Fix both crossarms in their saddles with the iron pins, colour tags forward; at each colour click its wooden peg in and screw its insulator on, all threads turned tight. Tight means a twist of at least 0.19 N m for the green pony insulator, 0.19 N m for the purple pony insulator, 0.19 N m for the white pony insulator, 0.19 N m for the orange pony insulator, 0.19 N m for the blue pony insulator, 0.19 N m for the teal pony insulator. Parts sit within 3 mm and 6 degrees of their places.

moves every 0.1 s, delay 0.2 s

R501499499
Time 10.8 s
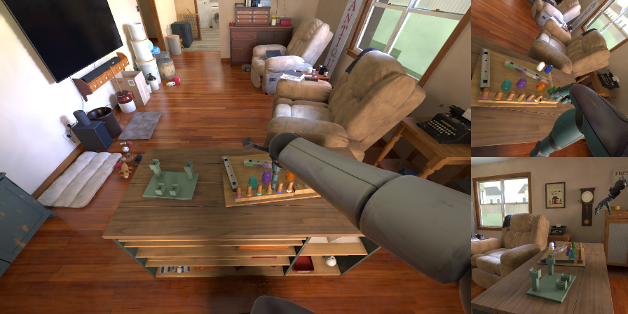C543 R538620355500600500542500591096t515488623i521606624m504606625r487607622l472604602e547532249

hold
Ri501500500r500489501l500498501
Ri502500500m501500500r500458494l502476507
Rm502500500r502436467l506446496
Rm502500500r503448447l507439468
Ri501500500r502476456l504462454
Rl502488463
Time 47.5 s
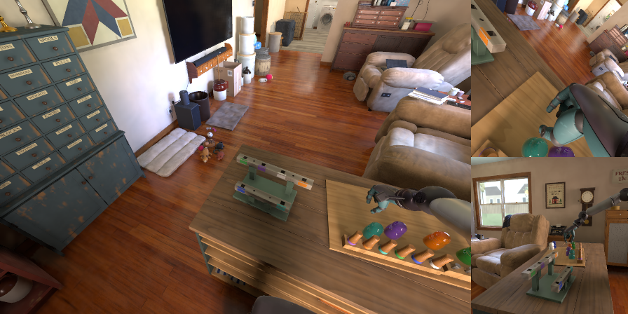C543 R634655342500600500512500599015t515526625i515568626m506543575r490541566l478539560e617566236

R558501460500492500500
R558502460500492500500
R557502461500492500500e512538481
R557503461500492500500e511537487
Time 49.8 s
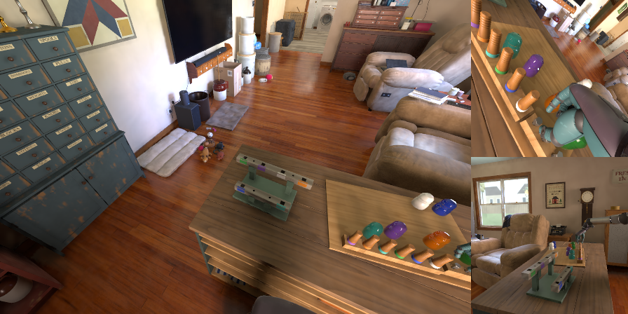C543 R696673300500600500482500598015t515525625i515568626m506543575r490541566l478539560e632610224

hold
hold
R498508499e501508499
R498517499t500504499i500497499e501513499
R497522499t501503500i500498500
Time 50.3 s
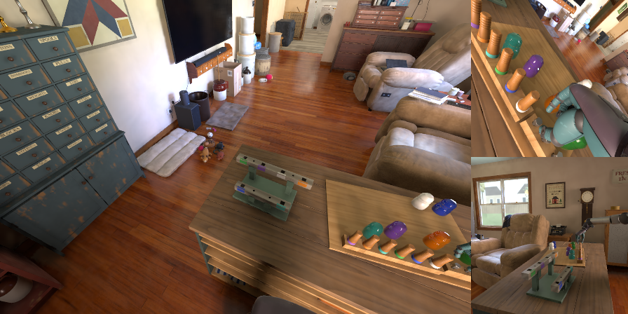C543 R696673300500600500482500598015t515525625i515568626m506543575r490541566l478539560e632610224

R498519499i500498500
R498512499
hold
hold
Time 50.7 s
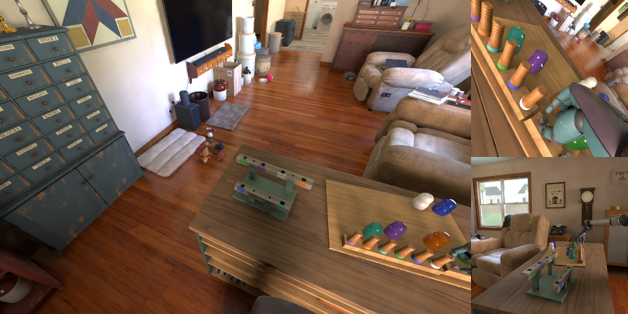C543 R696679300500600500482500598011t515528625i515566626m506543574r490541566l478539560e632614224

Rt500505500i501494500
hold
Rt499506500i500494500
Rt500505500i500494500
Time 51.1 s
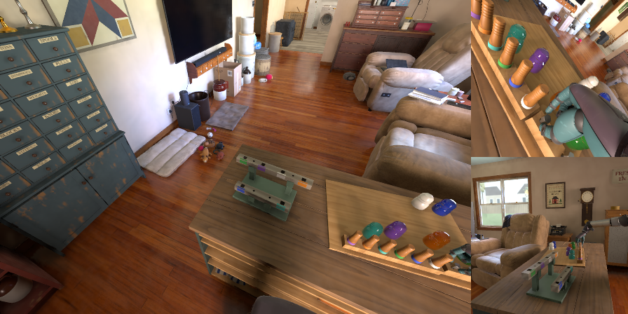C543 R696680300500600500482500598008t515530625i516563626m506543574r490541566l478539560e632615224

Rt500504499i500495499
Rt501510496i502489496m500500497r500500498l501500498
Rt502517494i503484493r500500497
Rt502518493i503484493m500500497l501500497
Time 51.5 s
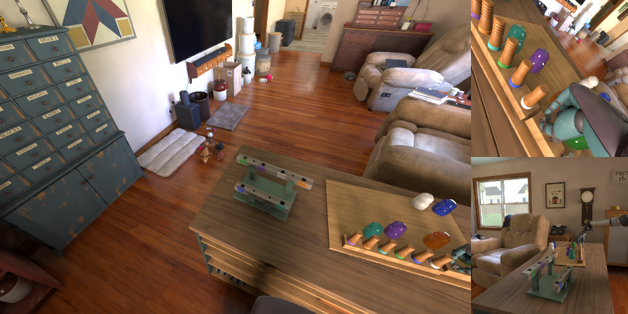C543 R696680300500600500482500598004t515533625i515559626m506543574r490541566l478539560e632615224

Rt502519494i503483494m500500497r500500497
Rm500500497r500500497l501500498
Rt502518494m500500497r500500497l500500498
Rt502517494i502482493m500500497r500500497l500500498
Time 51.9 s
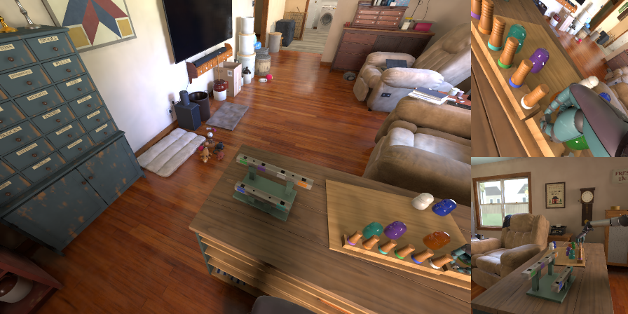C543 R696680300500600500482500598002t515534624i517559626m506544570r490540562l479539557e632615224

hold
Rm500500497r500501497l500501498
hold
R499490500m500500497l500501498
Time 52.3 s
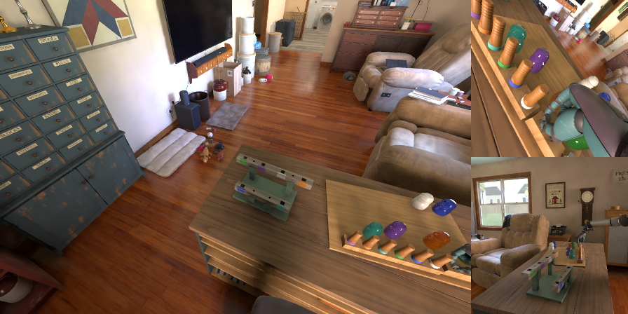C543 R696680300500600500482500598002t515534624i516559626m506544567r490540559l479539554e632615224

R499475500r499501498l500501498
R498457500
R496443501m500501498l500501499
R491436505499501500500r500502499e495467498
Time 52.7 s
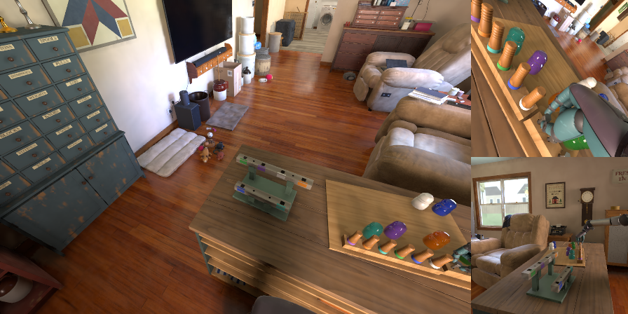C543 R696676300500600500483500598002t515534624i516559626m506544564r490542557l478541552e632614224

R482435511
R471440517
R462448523500501500500
R453457529
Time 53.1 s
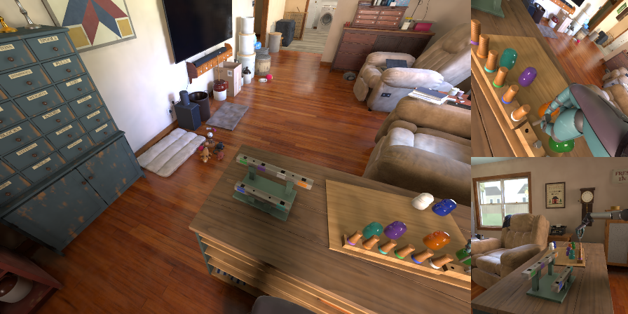C543 R692656302500600500483500599003t515534624i516559626m506545562r490543556l478542551e631603223

R447467533500502500500e489470492
R443476535
R442483536501502501500
R440488537501502501500
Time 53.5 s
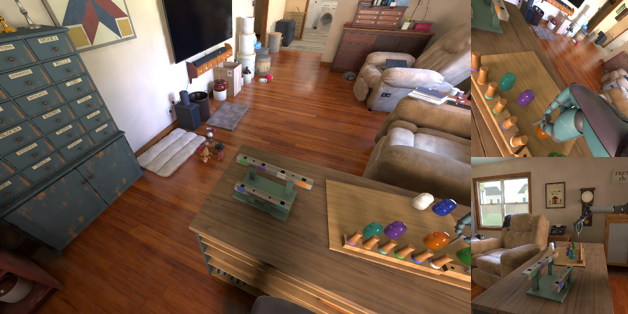C543 R678643312500600499485501599003t515534624i516559626m506545562r490543556l478542551e627591220

R440492538
R439495538500502500500e491476511
R439496538500502500500e491477515
R439496538500502500500e490476518
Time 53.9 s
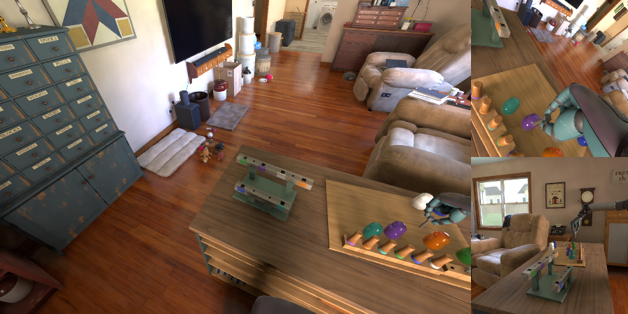C543 R659639324500600500487500599003t515534624i516559626m506545562r490543556l478542551e624583220

R439496538501502500500e489475522
R439496538501502500500e489475526
R439496537500502500500e487475529
R440496537500502500500e486475532
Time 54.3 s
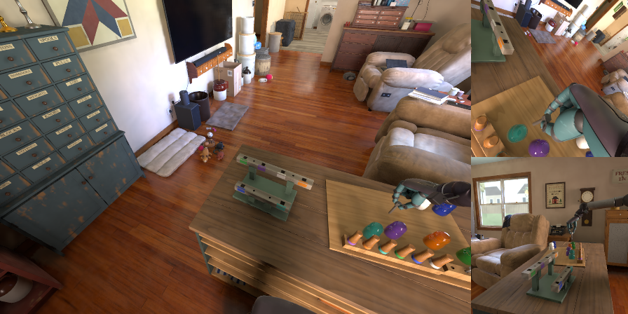C543 R640638338500600500489500599003t515534624i516559626m506545562r490543556l478542551e621574226

R440496538500502500500e483475535
R440496538501502500500e481475538
R440496538501502500500e479476540
R439496537501502500500e477478541
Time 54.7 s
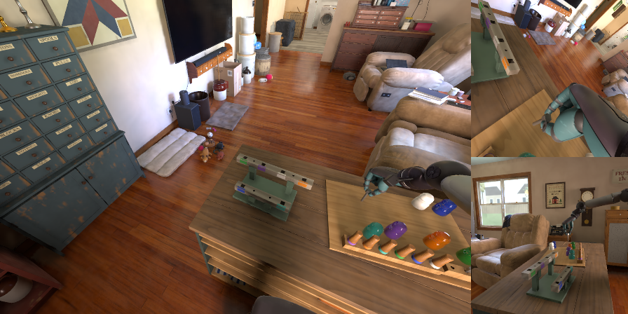C543 R620637350500600499492501600003t515534624i516559626m506545562r490543556l478542551e616566236

R440496537500502500500e475480543
R440496537500502500500e473482544
R440496538500502500500e471484545
R440495538501502500500e470487544
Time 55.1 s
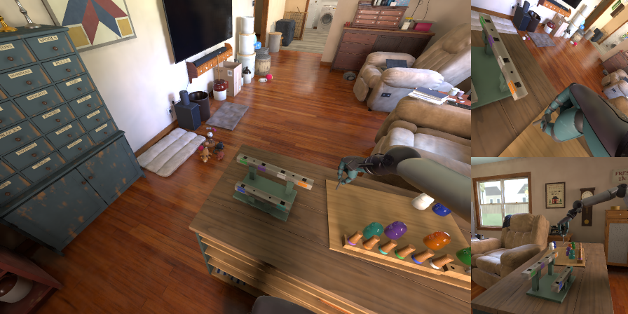C543 R601636363499600500494500600003t515534624i516559626m506545562r490543556l478542551e609558250

R440495538501502500500e469490544
R440495537e468493544
R440496537500502500500e467497544
R441496537e467500544
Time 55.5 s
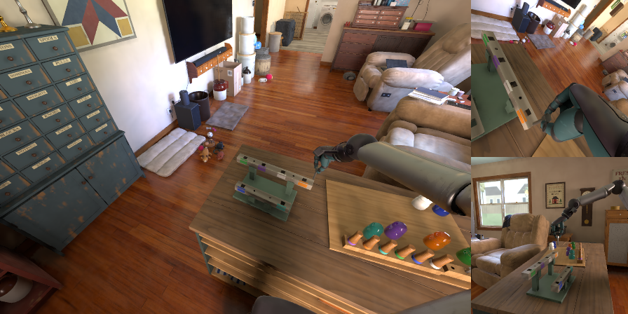C543 R582635376499600500496500600003t515534624i516559626m506545562r490543556l478542551e600554264

R441496537501502500500e467504543
R441496537501502500500e467507543
R440497537501502500500e466510543
R441499537500502500500e465514543
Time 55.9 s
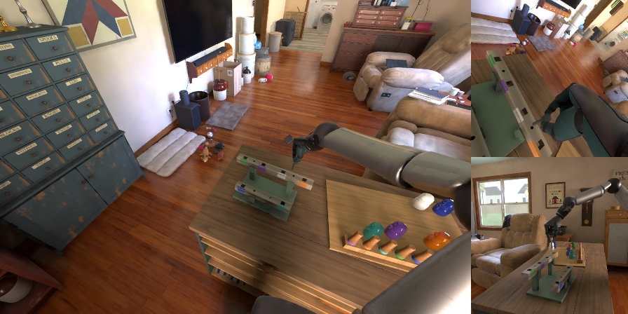C543 R562634389499600500498500600003t515534624i516559626m506545562r490543556l478542551e590553279

R441502537501502500500e463517543
R442506537501502500500e462522543
R442511536501502500500e461526543
R450518531
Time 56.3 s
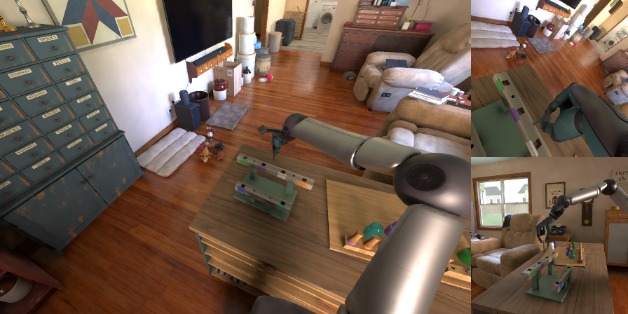C543 R543634402499600500500500600003t515534624i516559626m506545562r490543556l478542551e579557293

R462525523501502499500
R477524514
R488515506
hold
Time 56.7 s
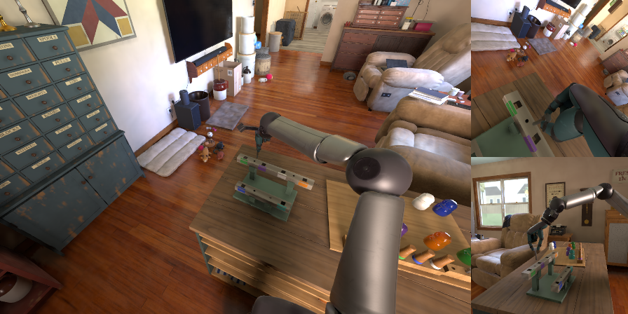C543 R528641412500600500502500600003t515534624i516559626m506545562r490543556l478542551e567565305

hold
Rt503517494
hold
hold
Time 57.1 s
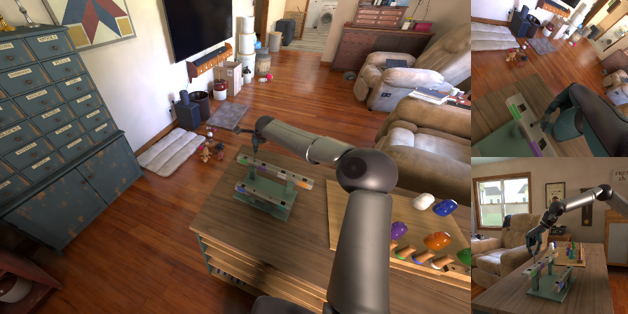C543 R525643414500600500503500600003t515534624i516559626m506545562r490543556l478542551e564568308

hold
R502499498
hold
R503499498
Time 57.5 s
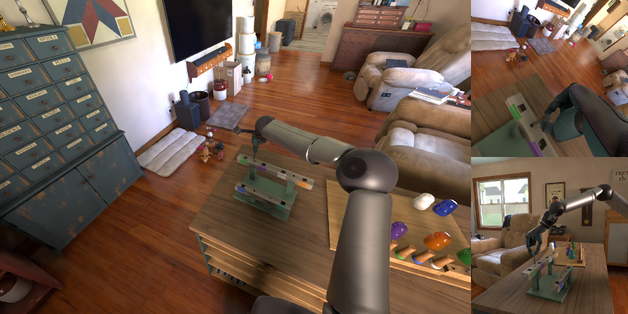C543 R525643414500600500503500600003t516534624i516559626m506545562r490543556l478542551e564568308

hold
hold
hold
R499503498502498499500
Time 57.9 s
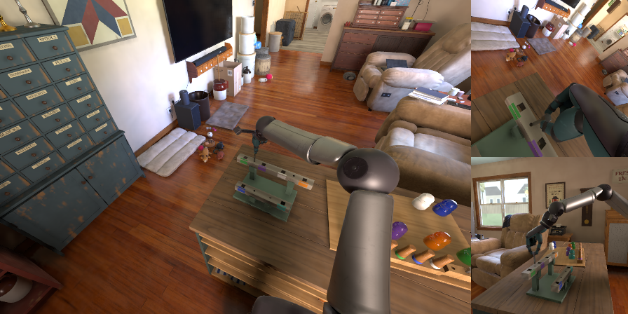C543 R526644414500600500503500600003t516534624i516559626m506545562r490543556l478542551e565567308

R499508497503496498500
R499512497
R499512497502498499500
R500508498
R500504498
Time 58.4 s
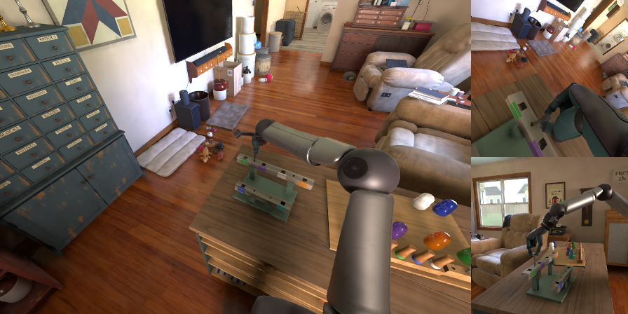C543 R526646413502600503500497600003t516534624i516559626m506545562r490543556l478542551e565567308

hold
hold
R501509498t503520493i504479491
R501516498t503526489i505473487
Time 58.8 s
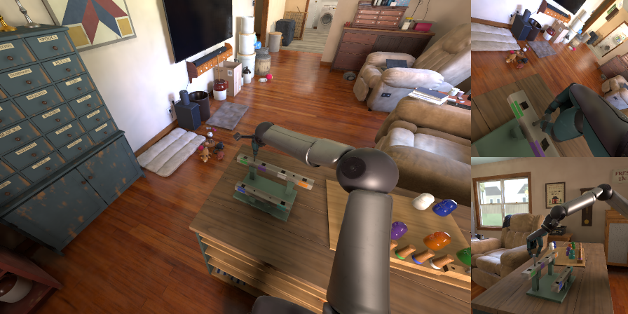C543 R525647414502600504499496600003t516534624i516559626m506545562r490543556l478542551e564567308

R501522498t503527489i503472486
R501524498t505527489i501472486
R502522498
Rt508527489
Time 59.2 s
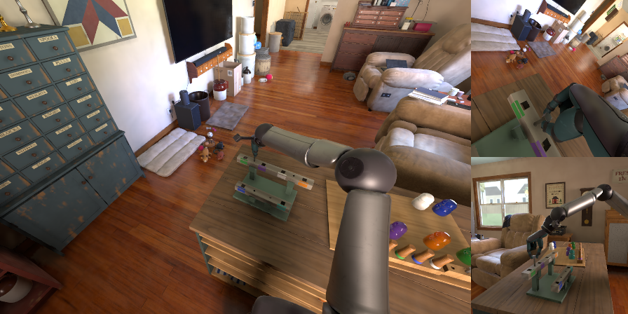C543 R525649414502600504499496600002t513535624i518558625m506545562r490543556l478542551e564568309

Ri505473487
hold
hold
hold
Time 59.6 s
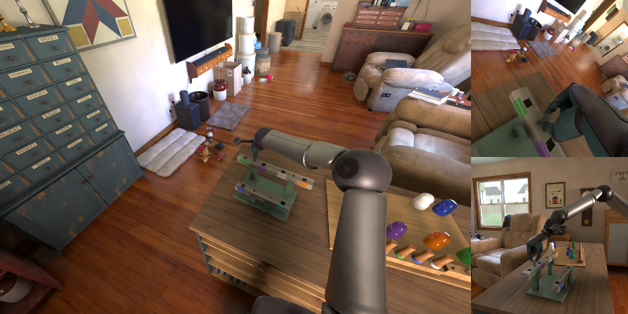C543 R525653414502600504499496600002t515534624i516558625m506545562r490543556l478542551e563569310

R501505498t502514495i502486495
R501503498t499500500i500499500
R501501498t500498500i500502500
R501497497t500496500i500504500e503501500
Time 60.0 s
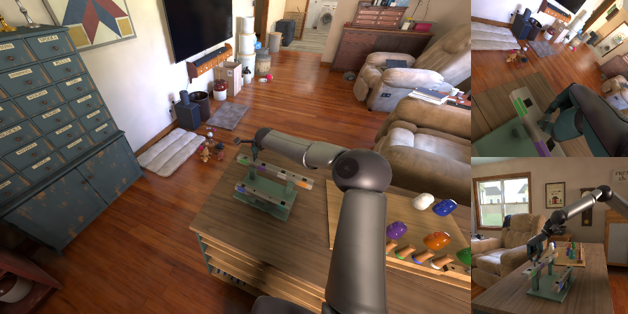C543 R525653414502600504499496600002t515534624i516558625m506545562r490543556l478542551e563569310

R501488497t500494500i499506500m500500502r500499502l500499501e504498498
R501480498i499506500m500499507r500496504l500500503
R502477501t500498500i499504500m500499505r500499505l500499503
R501480505i500501500m500498505r500499503l501498506
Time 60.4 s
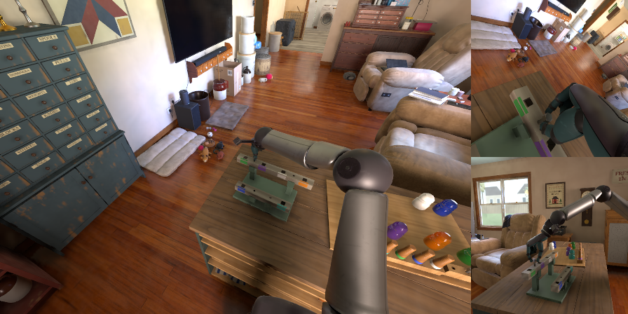C543 R525653413502600503499497600009t515530624i516563626m506545563r490543556l478542551e564569309

R501486511m500500505r500501504
R502493514r500500504l500500503
R502500512m500501504l500500502
R502505507r500500502
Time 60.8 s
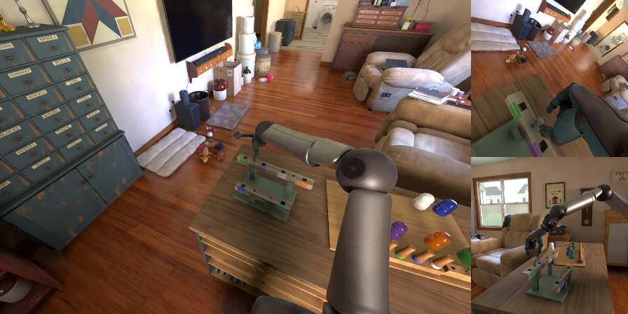C543 R526646415502600504499496600012t515528624i515567626m507543570r490541561l478539557e564568309

R501511502m500500502
R500515500r500499501l501500501
R500517499r500499501
R501519498
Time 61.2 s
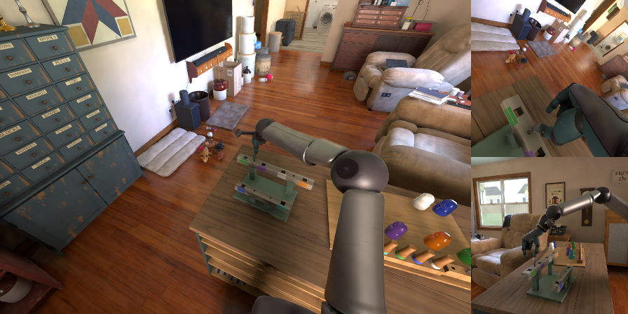C543 R526648418502600503499497600012t515528624i515566626m507543573r490541565l478539559e564572311

R501525498r500500501
R501528498
R500526498t501498501
R500522498
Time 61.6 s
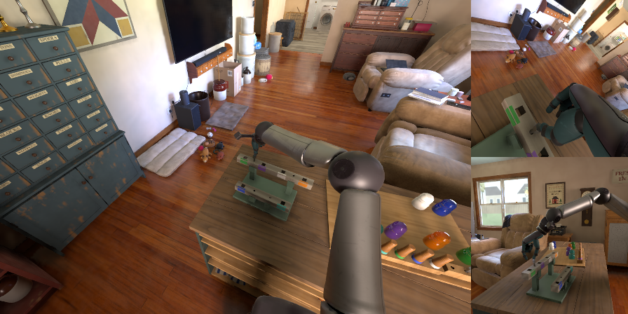C543 R526651419502600504499496600011t515529624i515566626m507543574r490540566l479539560e563573313

R501517498
Rt502499501
R501512498
hold
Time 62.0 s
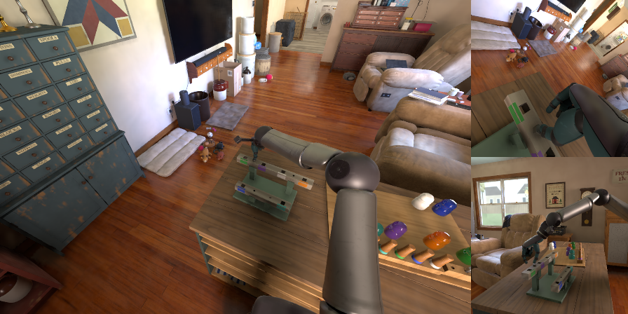C543 R526656419502600503499497600012t514528624i515566626m507543574r490540566l479539560e563575314

hold
R504498497t503499501e505498498
R510486493500501500500t503497501i500502500
R526481482501504500500t503496501
R542478471501506500500t500497500
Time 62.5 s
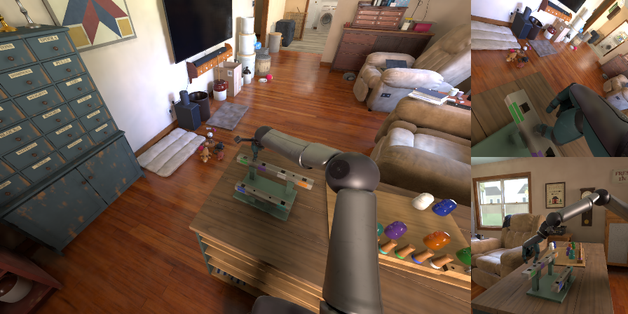C543 R526656419502600503499497600011t514528624i515566626m507543574r490540566l479539560e563575314

R555485461501508500500t499499500
R560493459500508500500t498500499e527468465
R560499459500508501500e525473465
R560501459500508501500e523476466
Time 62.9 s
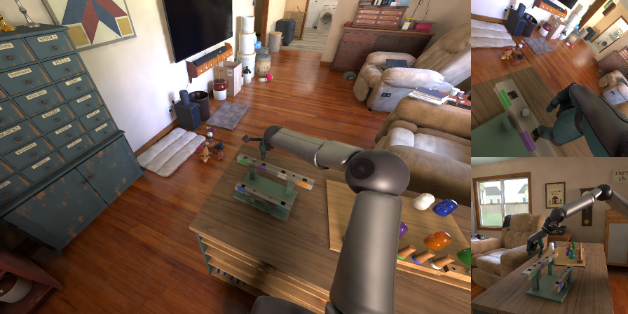C543 R537650411502600503505496600016t517525625i515568626m507543574r490540566l479539560e569565305

R560502459499508501500e520478466
R560502459499508500500e518480467
R561503459499509500500e517483468
R561504459499509500500
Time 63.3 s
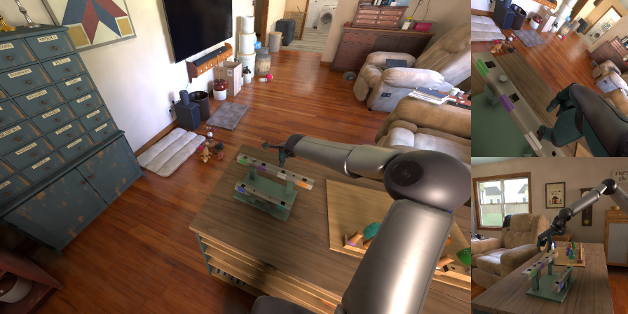C543 R557650398501600504514496599016t515525624i515568626m507543574r490540566l479539560e576556293

R560504459500509501500
R560504459500508501500
R560504458500508500500
R560504458499508500500
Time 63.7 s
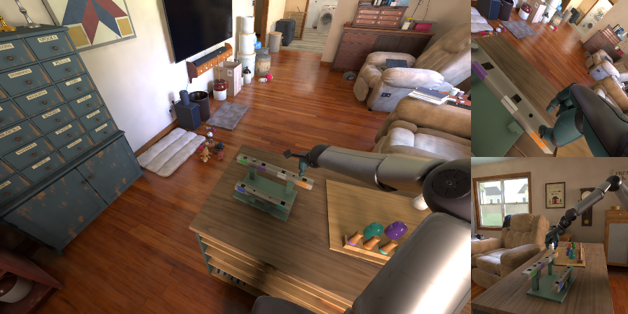C543 R576652385501600503524497597016t515525624i515568626m507543574r490540566l479539560e581551283

R560504459499508500500e519495471
R560504459499508501500e521498471
R560504460500508500500e522500471
R560504459500509500500
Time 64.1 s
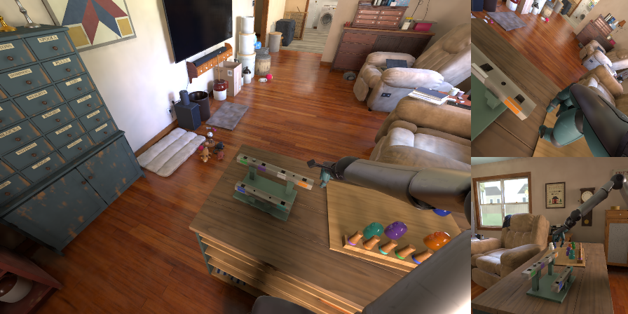C543 R596653371501600502533498595016t515525624i515568626m507543574r490540566l479539560e585547273

R560504459500509500500
R559504459500509501500
R560504459500508501500
R560504459499508500500
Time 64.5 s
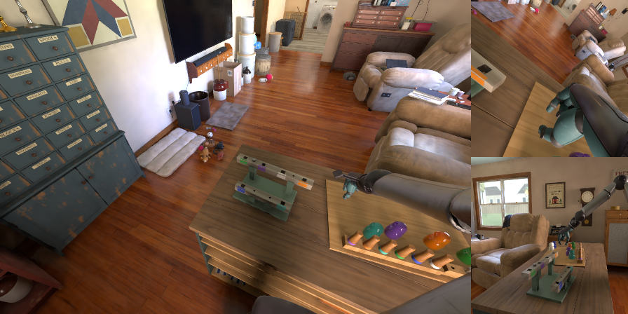C543 R615655358501600502542498591016t515525624i515568626m507543574r490540566l479539560e592548263

R560504459499508500500
R559504460499508500500e525514466
R559503460500509500500e526517465
R560503459500509500500e524518466
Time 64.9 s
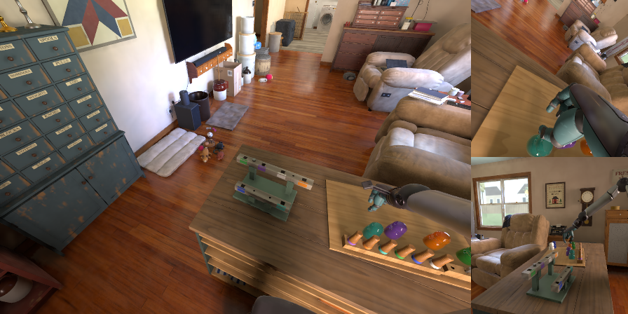C543 R635656344500600501550499587016t515525624i515568626m507543574r490540566l479539560e600550253

R560503459500508500500
R559504459500508500500
R559504460500508500500
R559504460500509500500
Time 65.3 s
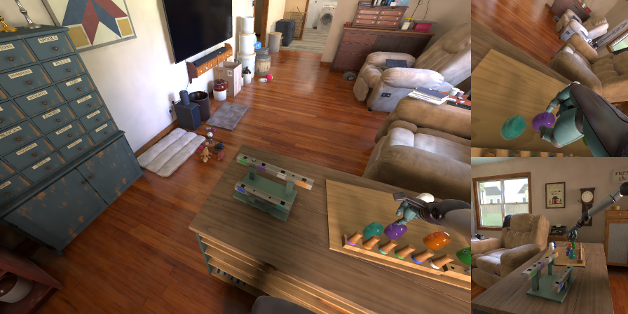C543 R655657331500600501558499581016t515525624i515568626m507543574r490540566l479539560e608556241

R559505460500509500500e519526474
R559506459500509500500
R558508459500508500500
R558510460499508500500
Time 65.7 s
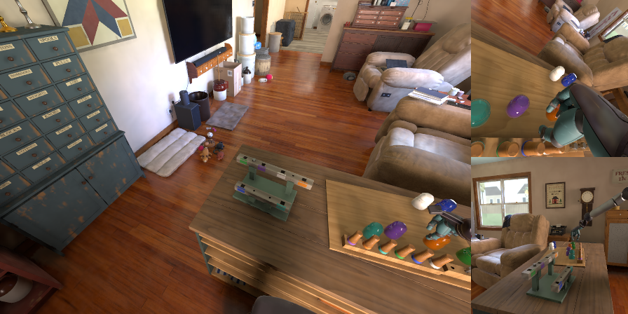C543 R674659318500600501566499575016t515525624i515568626m507543574r490540566l479539560e614563232

R557515461499508500500
R554521463499508500500
R543527470500506499500e518535492
R530529478500504499500
